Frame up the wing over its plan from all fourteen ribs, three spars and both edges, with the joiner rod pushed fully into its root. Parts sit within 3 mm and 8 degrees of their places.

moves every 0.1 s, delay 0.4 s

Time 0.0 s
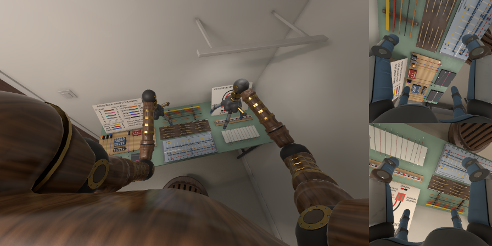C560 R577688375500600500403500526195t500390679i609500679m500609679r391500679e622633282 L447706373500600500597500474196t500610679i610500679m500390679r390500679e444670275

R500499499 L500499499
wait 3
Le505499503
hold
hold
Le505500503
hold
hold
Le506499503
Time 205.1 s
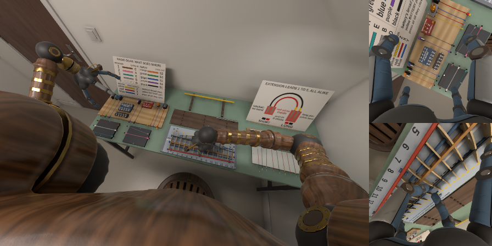C560 R528688320506597525527474593016t500481680i645500659m500516679r358500661e627622290 L378639388532594513578482441196t500610679i610500679m500390679r390500679e349613283

R501499499t500498500m500502500
R501498499t500497500m500503500
R500496499t500497500
R500496500
R501496504
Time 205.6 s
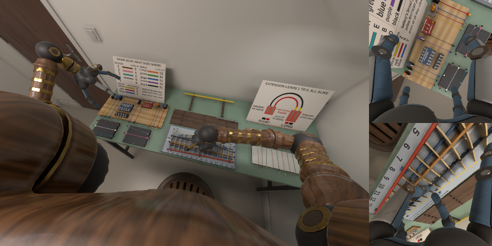C560 R528686320506597525527474593013t500484679i645500659m500516679r358500661e627621290 L378639388532594513578482441196t500610679i610500679m500390679r390500679e349613283

R503497511
R504498523499500501500
R505499534497500501500e501491508
R507500546496499501500r495500496e499487512
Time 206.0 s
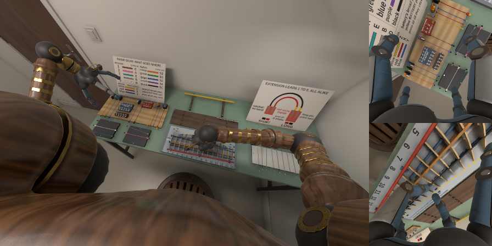C560 R528684320506597525527474593018t500481679i645500659m500519679r358500661e627621291 L378639388532594513578482441196t500610679i610500679m500390679r390500679e349613283

R508500555497499501500e497486515
R510499560497499501500e494486517
R510498561496499502500r499500499e491486519
R510498562496500502500e487486520
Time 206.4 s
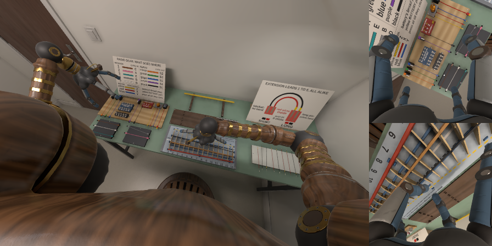C560 R530684330506597522527477593019t500481679i645500659m500519679r358500661e627619293 L378639388532594513579482441196t500610679i610500679m500390679r390500679e349613283

R510499562497500501500e483486522
R509499562497499501500e479486524
R509499562497499501500e476486525
R510499562497499502500e472485526
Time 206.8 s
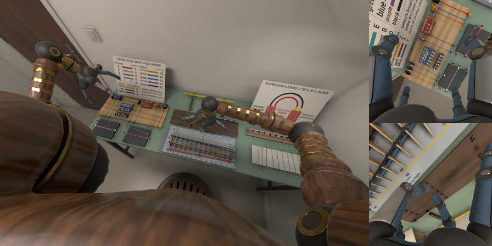C560 R533684356504599516526484595019t500481679i645500659m500519679r353500657e625612300 L378639388532594513579482441196t500610679i610500679m500390679r390500679e349613283

R510499561497499502500e467485527
R509499557498500501500e463486526
R508501551498500500500e459487524
R508502546499499500500e457488522
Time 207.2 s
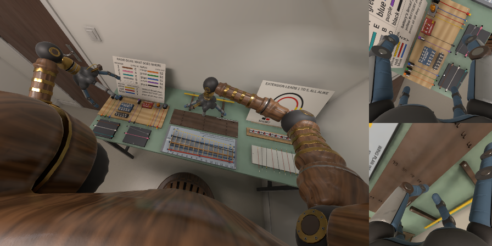C560 R537684383503600509525491596019t500481679i645500659m500519679r354500657e616606311 L378639388532594513579482441196t500610679i610500679m500390679r390500679e349613282

R507504540499499500500e455489519
R505504530500500500500e459491516
R504503519
R503502509501500500500
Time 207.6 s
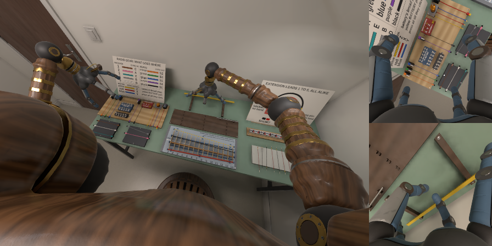C560 R541684409501600502525498597019t500481679i645500659m500519679r354500657e600599322 L378639388532594513579482441196t500610679i610500679m500390679r390500679e349613282

hold
hold
hold
R501500498
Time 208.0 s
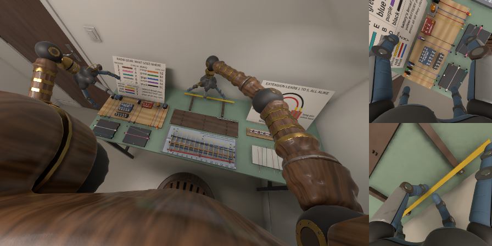C560 R543686423500600499524501597019t500481679i645500659m500519679r354500657e585595328 L378639387532594513579482441196t500610679i610500679m500390679r390500679e350613282

R501506499
R502512500
R501513500
R501510500
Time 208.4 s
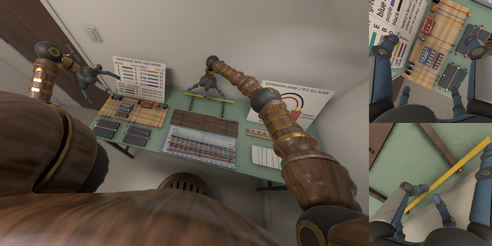C560 R543686424499600500524500597019t500481679i645500659m500519679r354500657e584595329 L378639388532594513579482441196t500610679i610500679m500390679r390500679e349613282

R501507500
R501504499
R501501499
hold
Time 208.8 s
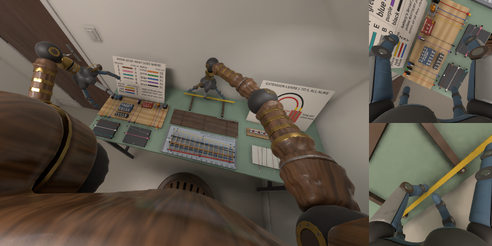C560 R544691424499600500524501597019t500481679i645500659m500519679r354500657e581597329 L378639388532594513579482441196t500610679i610500679m500390679r390500679e350613282

hold
R500499498
hold
hold
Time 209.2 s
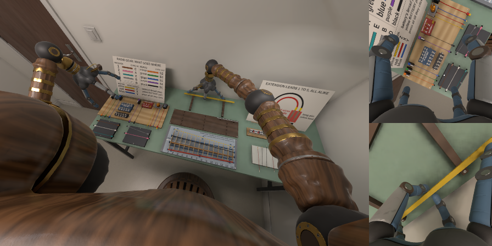C560 R544693425500600500524500597019t500481679i645500659m500519679r354500657e579598329 L378639388532594513579482441196t500610679i610500679m500390679r390500679e350613282

hold
R501498497
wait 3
Rt500505500m500494500
hold
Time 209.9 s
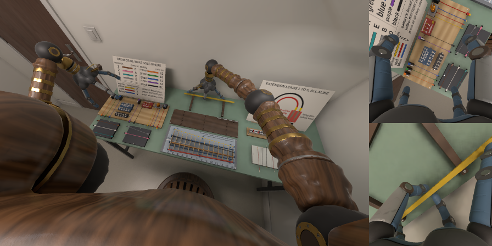C560 R544693425500600500524500597019t500481679i645500659m500519679r354500657e579598329 L378639388532594513578482441196t500610679i610500679m500390679r390500679e350613282

Rt500506500m500494500
Rt500502500m500497499
Rt500503498i499500500m500495497r503500502
Ri498500501r504500504
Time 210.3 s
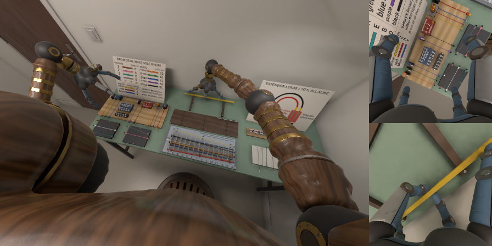C560 R544693425500600500524500597015t500483679i645500659m500517680r354500657e579598329 L378639388532594513578482441196t500610679i610500679m500390679r390500679e350613282

Ri498500502r506500505
Rr506500505
hold
Ri501500499m500496498r504500503
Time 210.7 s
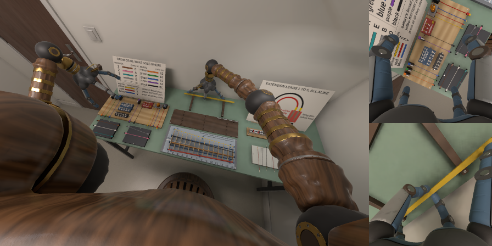C560 R544693425500600500524500597011t500485680i643500660m500515680r355500659e579598329 L378639388532594513579482441196t500610679i610500679m500390679r390500679e350613282

R501496498
R501491498
R501482498
R500474498
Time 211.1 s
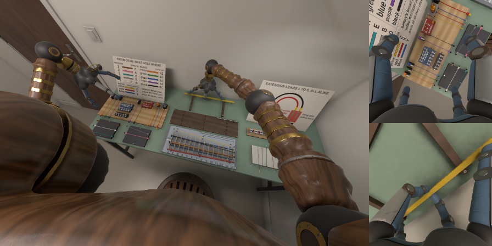C560 R544693425500600500524500597010t500485679i641500662m500515680r361500664e579598329 L378639388532594513578482441196t500610679i610500679m500390679r390500679e350613282

R500473496
R499479491e509491501
R498488483500501500500
R496495474
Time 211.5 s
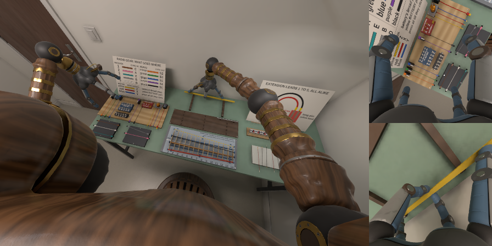C560 R544688425500600500524500597010t500485679i638500664m500515680r363500665e581597328 L378639388532594513578481441196t500610679i610500679m500390679r390500679e350613282

R494499464499501500500
R491499455499501500500e527510487
R490500449499501499500e527511485
R490499446499501500500e525513484
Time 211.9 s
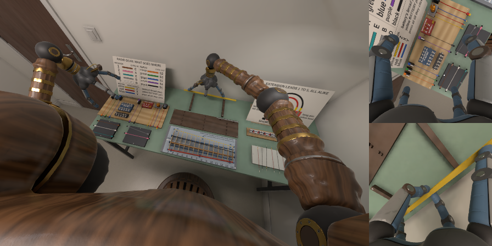C560 R543681420500600501525499597010t500485679i638500664m500515680r363500665e589594327 L378639388532594513578481441196t500610679i610500679m500390679r390500679e350613282

R490500445498501500500e521514484
R490500446498502500500e518513485
R489500446e515512486
R489500445498501500500e512513486
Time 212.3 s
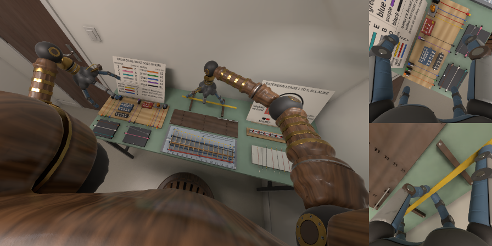C560 R538681400502600501526499596010t500485679i638500664m500515680r363500665e603599321 L378639388532594513578481441196t500610679i610500679m500390679r390500679e349613282

R489500445498501500500e510513486
R490501446499501499500e508513487
R490502446499501499500e506513488
R489504447498502499500e504514489
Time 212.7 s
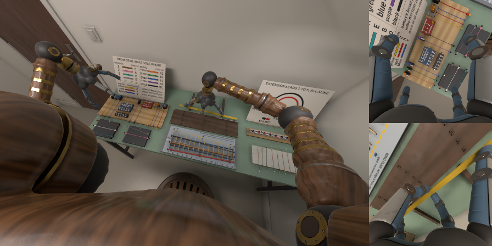C560 R533680377502600501529499596010t500485679i638500664m500515680r363500665e614605313 L378639388532594513578481441196t500610679i610500679m500390679r390500679e349613282

R490507452e502514489
R492510460e500514490
R495511471499501500500e499511493
R497509481
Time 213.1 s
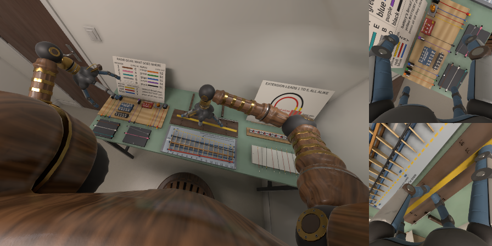C560 R529681354503600501531498595010t500485679i638500664m500515680r363500665e619610306 L378639388532594513578481441196t500610679i610500679m500390679r390500679e349613283

R499504490
R500501495
R500500498499500500500
hold
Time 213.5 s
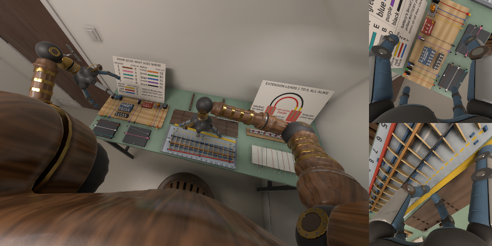C560 R525685339503600500532499595010t500485679i638500664m500515680r363500665e620616301 L378639388532594513578481441196t500610679i610500679m500390679r390500679e349613283

hold
hold
hold
R501500499
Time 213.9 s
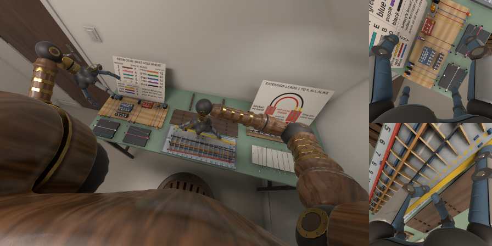C560 R525686337503600499532500595010t500485679i638500664m500515680r363500665e620617300 L378639388532594513578482441196t500610679i610500679m500390679r390500679e349613283

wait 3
R500505497
R499511494
R499511494
R500508497
R501506498
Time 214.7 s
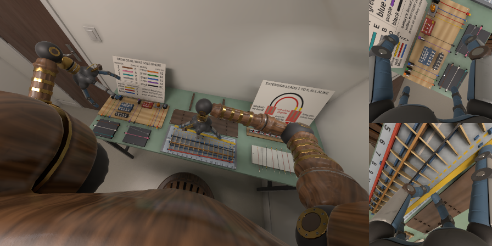C560 R525686337503600499532500595010t500485679i638500664m500515680r363500665e620617300 L378639388532594513578482441196t500610679i610500679m500390679r390500679e349613283

R501504498
R501502499
hold
R500500499
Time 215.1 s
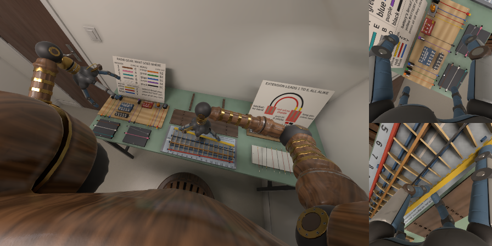C560 R524691336503600499532500595010t500485679i638500664m500515680r363500665e620620299 L378639388532594513578482441196t500610679i610500679m500390679r390500679e349613283

hold
hold
hold
Rt500501499i501500499m500498499
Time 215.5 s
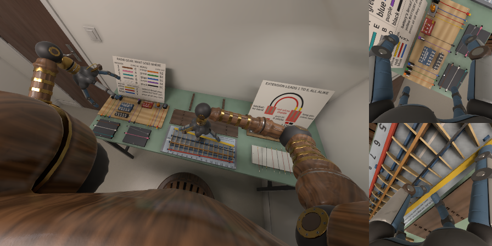C560 R524692335503600499532500595010t500485679i638500664m500515680r363500665e620620298 L378639388532594513578482441196t500610679i610500679m500390679r390500679e349613283

Rt500501500i501500500m500499500
Rt500499500m500501500
Rt500498500i501500499m500502500
Rt500498500i500500501m500503500
Rt500497500i501500500m500504500
Rt500497500i503500498m500506500r496500497
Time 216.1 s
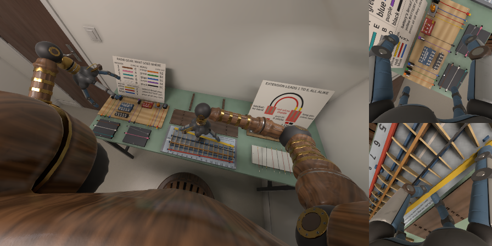C560 R524692335503600499532500595011t500484680i637500665m500515680r363500665e619620298 L378639388532594513578482441196t500610679i610500679m500390679r390500679e349613283

Ri505500495m500504500r494500495
Ri506500495m500502500r493500494
Rr494500495
hold
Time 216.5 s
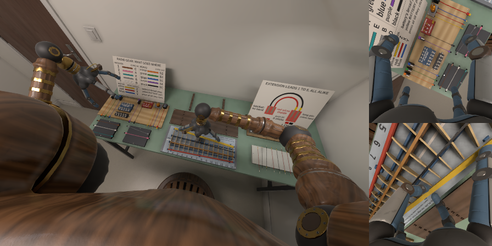C560 R524692335503600499532500595017t500482679i638500665m500518679r363500665e619620298 L378639388532594513578482441196t500610679i610500679m500390679r390500679e349613283

Ri504500496
R501498499
R501495499
R501489499i504500496
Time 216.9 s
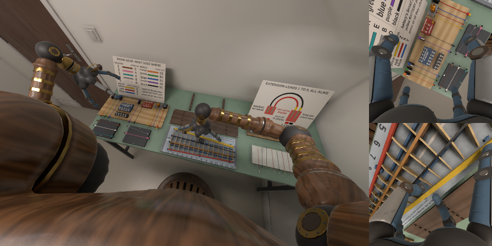C560 R524692335503600499532500595021t500480679i643500661m500521679r355500659e619620298 L378639388532594513578482441196t500610679i610500679m500390679r390500679e349613283

R501483499e500491507
R501478498i505500496
R500477499
R500480499
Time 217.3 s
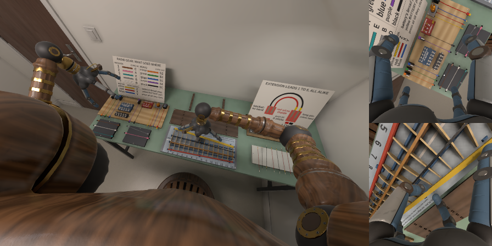C560 R524691335503600499532500595021t500480679i642500661m500521679r354500658e620620298 L378639388532594513578482441196t500610679i610500679m500390679r390500679e349613283

R501486499i501500499
R501492499
hold
R500499499
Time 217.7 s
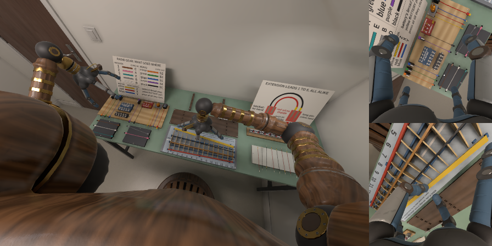C560 R524682335503600499532500595021t500480679i646500658m500521679r354500658e620617301 L378639388532594513578482441196t500610679i610500679m500390679r390500679e349613283

hold
hold
R485512504t500498500m500501500
R467522511501500501500e469508516
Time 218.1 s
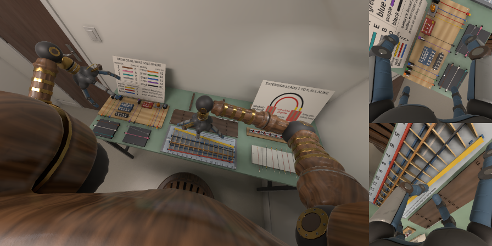C560 R524679335503600499532500595021t500480679i646500657m500521679r354500658e620616301 L378639388532594513579482441196t500610679i610500679m500390679r390500679e349613283

R452518515e457506523
R445508518501500502500e451503525
R449502516e455501521
R460500513502500502500e465500515
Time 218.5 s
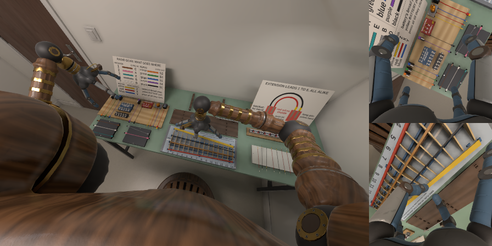C560 R519682337503600499532500595023t500479679i646500657m500521679r354500658e617617303 L378639388532594513579482441196t500610679i610500679m500390679r390500679e349613283

R478500506
hold
R501499499
hold
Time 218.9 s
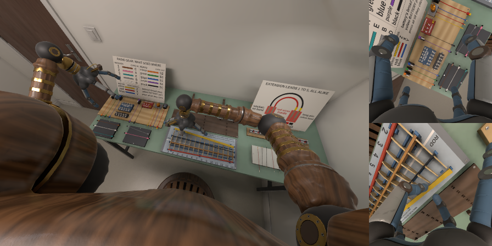C560 R498686345502600499532501595024t500478679i646500657m500522679r354500658e599618313 L378639388532594513579481441196t500610679i610500679m500390679r390500679e350613282

R500500499
R500505499
R500510499
R501510499
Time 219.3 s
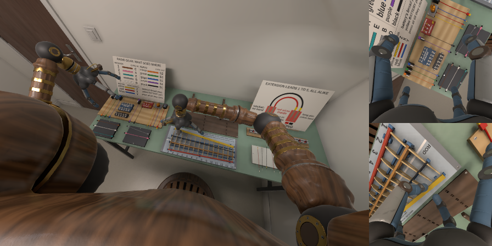C560 R495686346501600500532500595024t500478679i646500657m500522679r354500658e594618315 L378639388532594513579482441196t500610679i610500679m500390679r390500679e350613283

R501508499
R501507499
R501505499
hold
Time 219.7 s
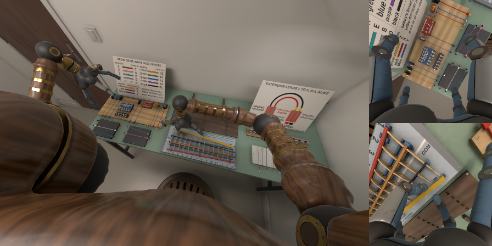C560 R494689346501600500532500595024t500478679i646500657m500522679r354500658e594619314 L378639388532594513578481441196t500610679i610500679m500390679r390500679e350613283

hold
hold
Rt500506500m500494500
hold
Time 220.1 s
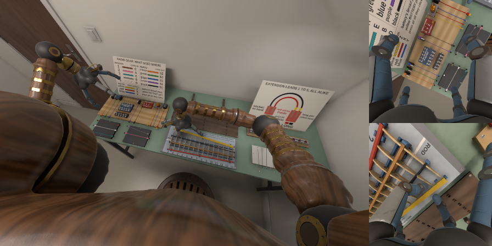C560 R495692346500600500532500595024t500478679i646500657m500522679r354500658e593621313 L378639388532594513578482441196t500610679i610500679m500390679r390500679e350613283

Rt500506499m500494499
Rt500506499m500493499
Rt500506500m500494500
hold
Rt500501500m500499499
Rt500501498i498500502m500496497r503500502
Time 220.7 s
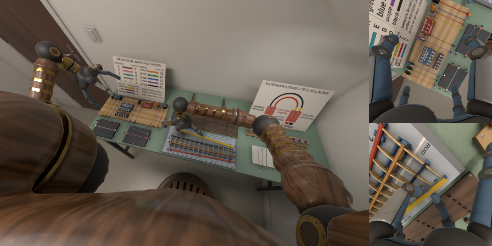C560 R495692346500600500532500595014t500484679i646500657m500517679r354500658e593621313 L378639388532594513579482441196t500610679i610500679m500390679r390500679e350613283

Ri496500503r505500504
Rt500503499i496500504m500495499r506500505
Rr505500504
Ri495500504r504500503
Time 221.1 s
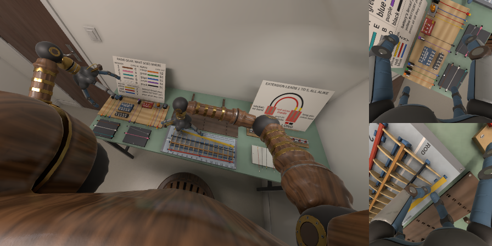C560 R495692346500600500532500595005t500488680i646500657m500513680r354500658e593621313 L378639388532594513578482441196t500610679i610500679m500390679r390500679e350613283

R500500498i497500502r503500502
R500500497
Ri498500502r501500501
R501500497m500496498
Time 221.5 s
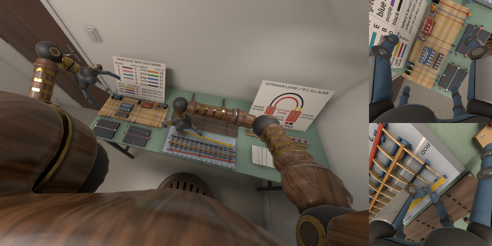C560 R495692346500600500532500595001t500490678i642500661m500511679r360500662e593621313 L378639388532594513578482441196t500610679i610500679m500390679r390500679e350613283

R503500497t500501500
R504500497i502500498
hold
hold
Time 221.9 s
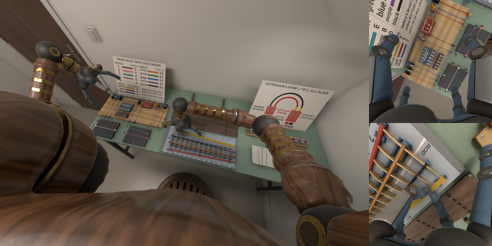C560 R494692346500600500532500595000t500491678i639500663m500510679r363500664e593621313 L378639388532594513578482441196t500610679i610500679m500390679r390500679e350613283

hold
hold
Rt500499500i503500497m499497498r499500500
Rt500495500m499502499r496500497
